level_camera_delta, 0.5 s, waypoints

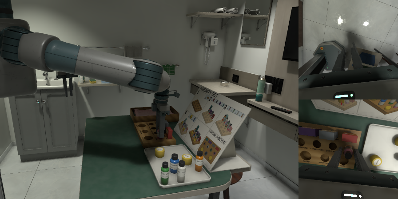R 64 470 1006, 0 100 0, 24 0 -97, 44. L -539 393 1423, 0 100 0, 79 0 62, 22. Base. Camera 525, 1 28 96, 100 -2 0

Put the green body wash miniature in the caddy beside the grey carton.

R494443479 L500500500 B500500500
